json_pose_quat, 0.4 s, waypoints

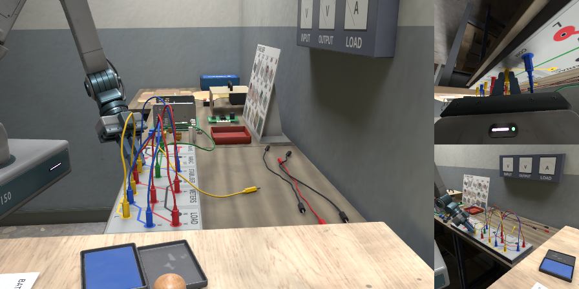R 373 136 49, 49 -44 -75, 63 78 -4, 11. Base. Camera 695 -800 354, -13 96 -26, 99 14 -1
{"arm": {"position": [0.373, 0.136, 0.049], "rotation": [0.326, 0.304, 0.885, -0.136], "gripper": 0.011}, "base": [0.000, 0.000, 0.000]}

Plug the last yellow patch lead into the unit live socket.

{"arm": {"position": [0.374, 0.137, 0.049], "rotation": [0.326, 0.303, 0.885, -0.138], "gripper": 0.007}, "base": [0.000, 0.000, -0.001]}
